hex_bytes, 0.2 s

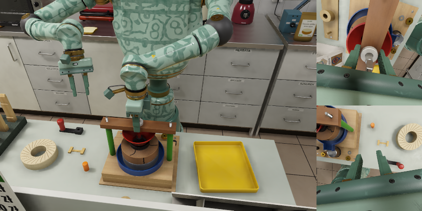R -283 512 732, 7 94 -33, -98 -1 -22, 33. L -70 562 616, -1 100 -1, 11 1 99, 40. Base. Camera 790, 0 62 79, 100 0 0

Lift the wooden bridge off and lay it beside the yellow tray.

800800800800800800B2B8007F879A800800800B92800800800
